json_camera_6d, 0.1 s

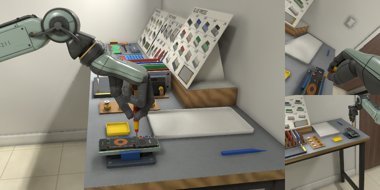R -20 42 713, 13 92 36, 99 -12 -5, 1, tips 21 45 148, 31 66 150, 8 63 149, -14 51 70. Base. Camera 425, 0 -94 -35
{"arm": {"position": [-0.020, 0.042, 0.713], "rotation": [0.008, -0.362, 0.932, 0.992, -0.117, -0.054], "gripper": 0.001, "thumb": [0.021, 0.045, 0.148], "index": [0.031, 0.066, 0.150], "middle": [0.008, 0.063, 0.149], "ring": [-0.014, 0.051, 0.070]}, "base": [0.000, 0.000, 0.000]}

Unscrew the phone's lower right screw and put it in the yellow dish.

{"arm": {"position": [-0.019, 0.043, 0.713], "rotation": [-0.217, -0.362, 0.906, 0.969, -0.196, 0.154], "gripper": 0.000, "thumb": [0.022, 0.050, 0.146], "index": [0.030, 0.060, 0.148], "middle": [0.008, 0.063, 0.149], "ring": [-0.014, 0.051, 0.070]}, "base": [0.000, 0.000, 0.000]}
